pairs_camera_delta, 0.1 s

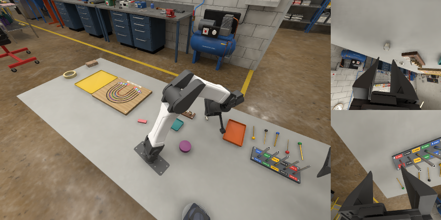R 595 261 466, 1 65 76, -72 -52 46, 75. L 260 24 794, -10 -1 99, -99 10 -10, 34. Camera 646, 0 -69 -73

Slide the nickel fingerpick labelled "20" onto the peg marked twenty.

R: position x=+0 y=+0 z=+0 | L: position x=+1 y=+4 z=+5 rotation rx=+0.4 ry=-0.5 rz=-1.0
